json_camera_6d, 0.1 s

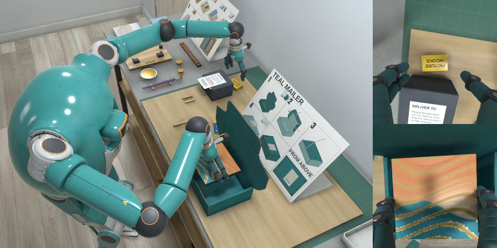R 96 138 1189, 27 54 80, 42 68 -60, 126, tips 0 -77 144, 12 76 146, -12 77 145. L 233 -247 1568, 12 60 79, 49 65 -58, 90, tips 0 54 145, 12 -53 147, -12 -53 147. Base. Camera 1091, 0 -68 -74
{"right": {"position": [0.096, 0.138, 1.189], "rotation": [0.868, -0.494, 0.042, 0.417, 0.684, -0.599], "gripper": 0.126, "thumb": [0.000, -0.077, 0.144], "index": [0.012, 0.076, 0.146], "middle": [-0.012, 0.077, 0.145]}, "left": {"position": [0.233, -0.247, 1.568], "rotation": [0.861, -0.459, 0.216, 0.492, 0.651, -0.578], "gripper": 0.090, "thumb": [0.000, 0.054, 0.145], "index": [0.012, -0.053, 0.147], "middle": [-0.012, -0.053, 0.147]}, "base": [0.000, 0.000, 0.000]}

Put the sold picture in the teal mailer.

{"right": {"position": [0.099, 0.141, 1.186], "rotation": [0.869, -0.494, 0.040, 0.416, 0.683, -0.601], "gripper": 0.121, "thumb": [0.000, -0.050, 0.151], "index": [0.012, 0.057, 0.151], "middle": [-0.012, 0.056, 0.151]}, "left": {"position": [0.233, -0.247, 1.568], "rotation": [0.862, -0.459, 0.216, 0.492, 0.651, -0.578], "gripper": 0.090, "thumb": [0.000, 0.054, 0.146], "index": [0.012, -0.053, 0.147], "middle": [-0.012, -0.053, 0.147]}, "base": [0.000, 0.000, 0.000]}
